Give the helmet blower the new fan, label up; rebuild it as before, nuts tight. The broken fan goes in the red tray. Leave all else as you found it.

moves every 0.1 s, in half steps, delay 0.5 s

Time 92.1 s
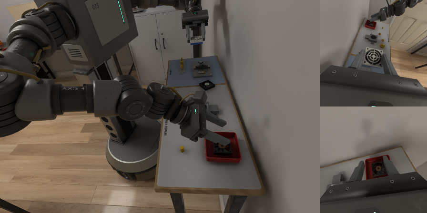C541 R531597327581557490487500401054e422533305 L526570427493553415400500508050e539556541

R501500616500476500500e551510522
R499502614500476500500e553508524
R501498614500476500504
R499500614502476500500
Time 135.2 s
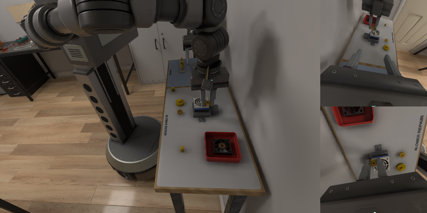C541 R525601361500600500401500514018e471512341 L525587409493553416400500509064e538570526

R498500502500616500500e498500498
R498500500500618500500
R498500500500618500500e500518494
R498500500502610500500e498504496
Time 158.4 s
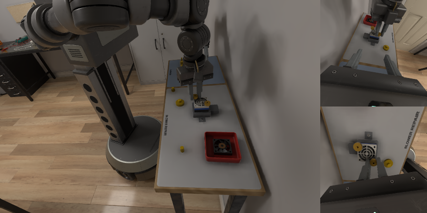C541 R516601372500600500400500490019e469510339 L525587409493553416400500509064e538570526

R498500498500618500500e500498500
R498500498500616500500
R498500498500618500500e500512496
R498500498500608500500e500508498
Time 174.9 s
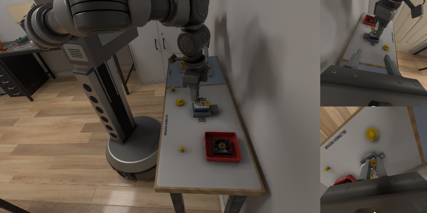C541 R516602372500600500542500591018e469511339 L525587409493553416400500509064e538570526

R500498500500388500500
R500500500498384500500
R500500500498384500500e503476514
R500500500500384500500
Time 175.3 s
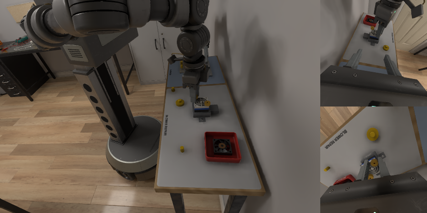C541 R516602371500600500540500592026e469511338 L525587409493553416400500509064e538570526

R500498500500382500500
R500500500500384500500e501476514
R500500500500384500500
R500498500500386500500e500490506
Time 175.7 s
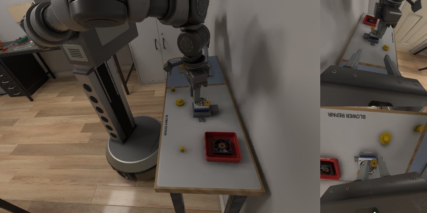C541 R516602371500600500471500596026e470507340 L525587409493553416400500509064e538570526

R500498500500384500500
R500500500500384500500e500498500
R498500500500382500500
R498500500500384500500e500502498
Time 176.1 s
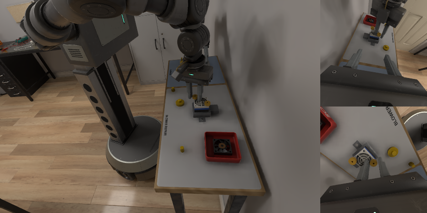C541 R516602371500600500410500543026e470502343 L525587409493553416400500509064e538570526

R500500500500384500500e500504498
R500500500500392500500
R500500498500430500500
R500498500500472500500
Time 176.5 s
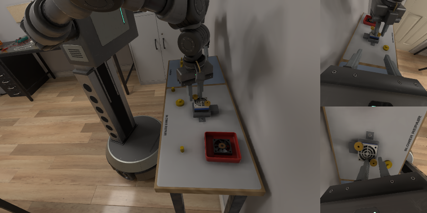C541 R516602371500600500407500463026e470500344 L525587409493553416400500509064e538570526

hold
R500500500500500500474
hold
hold
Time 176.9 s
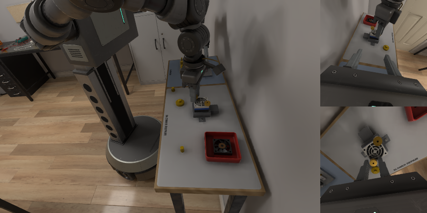C541 R516602371500600500463500407026e470500344 L525587409493553416400500509064e538570526

hold
hold
hold
hold
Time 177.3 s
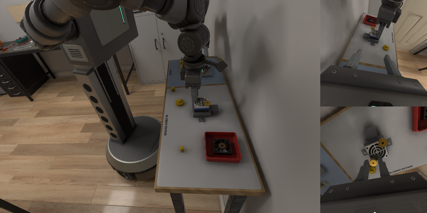C541 R516602371500600500475500403026e470499345 L525587409493553416400500509064e538570526

hold
R498500498500546500500
R498500498500594500500
R498500498500616500500
R498500498500618500500e500520490
R498500498500618500500
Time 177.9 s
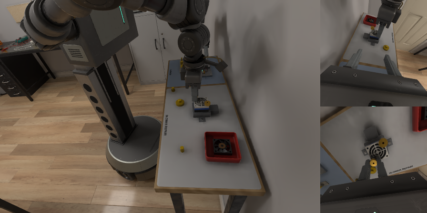C541 R516602372500600500475500403019e470499345 L525587409493553416400500509064e538570526

R498500498500618500500
R498500498500620500500
R498500498500618500500e500522490
R498500498500616500500
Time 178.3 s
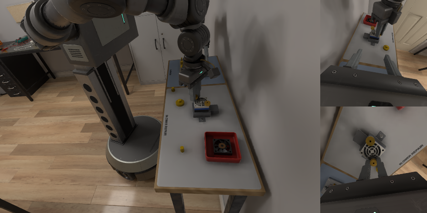C541 R516602372500600500423500436019e470503342 L525587409493553416400500509064e538570526

R498500500500618500500e500514494
R498500500500618500500e500500500
R500500500500620500500
R500500500500620500500e500500500
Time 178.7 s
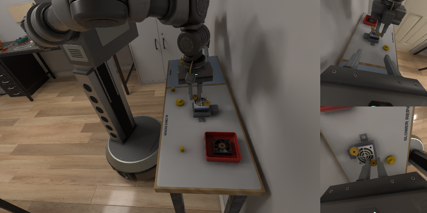C541 R516602371500600500401500514019e469508340 L525587409493553416400500509064e538570526

R500500500500612500500e500496502
R500500500500574500500
hold
hold
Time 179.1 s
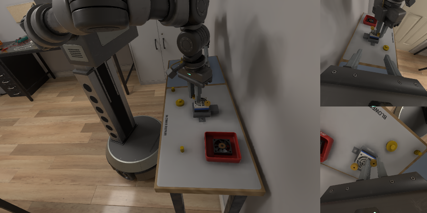C541 R516602371500600500444500583019e469510339 L525587409493553416400500509064e538570526

hold
R502500498500502500516
hold
hold
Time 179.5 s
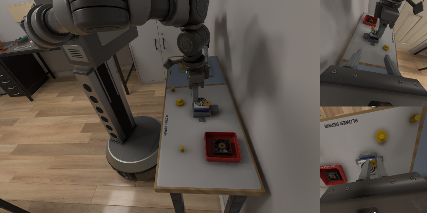C541 R516602372500600500502500600019e470510339 L525587409493553416400500509064e538570526

R500500500
hold
hold
R500488500500500500508
R500466500
